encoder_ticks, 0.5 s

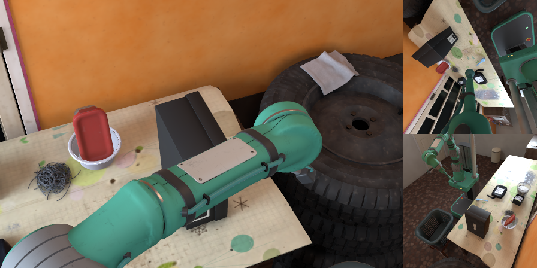R joints -18 1 3 95 -8 109 1, 399 256 450, -28 40 -88, -39 -88 -28, 40. Torso joints 539. Camera 129 -329 1356, 28 60 -75, 92 -39 3
1849,2061,2087,3128,1962,3290,2054,40,539

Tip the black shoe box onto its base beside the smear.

1935,2155,2215,3195,2314,3124,2038,40,539
